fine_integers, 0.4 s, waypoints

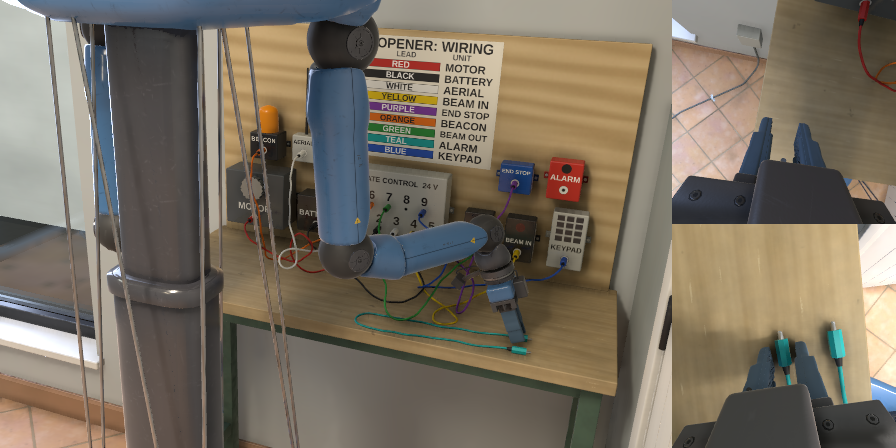R 343 -523 18, 2 -39 -92, -100 -6 0, 26. L 369 310 184, 39 0 -92, 1 -100 0, 27. Base. Camera -986 -597 699, 89 32 -34, 35 -94 3
34335,-52291,1779,20638,-19513,4154,2554,36930,30999,18432,-30788,-81,-6185,2664,0,0,0

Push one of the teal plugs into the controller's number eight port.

34345,-52297,1787,20641,-19518,4154,0,36925,31007,18433,-30789,-82,-6183,2664,11,0,1
